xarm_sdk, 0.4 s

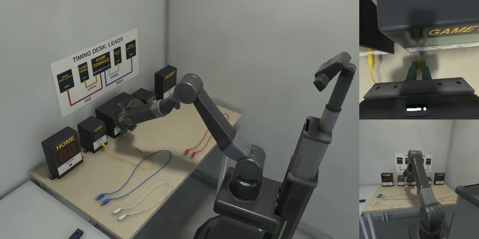R 754 -58 48, 41 -9 -91, -20 -98 0, 12. Base. Camera 11 1055 1131, 28 -75 -60, -92 -38 4
arm.set_servo_cartesian([753.7, -57.9, 48.4, 179.8, -25.0, -11.3])
arm.set_gripper_position(96)
base.move(0.0, 0.0, 0.0)

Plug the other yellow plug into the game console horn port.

arm.set_servo_cartesian([764.2, -59.7, 48.7, 179.8, -25.2, -11.4])
arm.set_gripper_position(3)
base.move(-0.1, 0.0, 0.0)
